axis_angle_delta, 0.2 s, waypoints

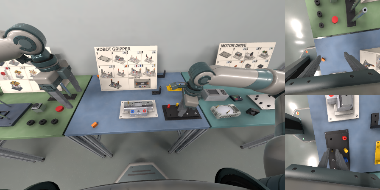R 417 -239 45, 0 0 -100, 96 -26 0, 26. L 464 315 158, 0 0 -100, 100 0 0, 99. Base. Camera 134 -4 514, 67 -4 -74, -6 -100 0

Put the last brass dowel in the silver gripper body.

right position: 0.0 0.0 -1.1; rotation: 0.41 -0.89 -0.22 0.1
left position: 0.0 0.0 0.0; rotation: 1.00 -0.02 0.04 0.1
base: 0.0 0.0 0.0
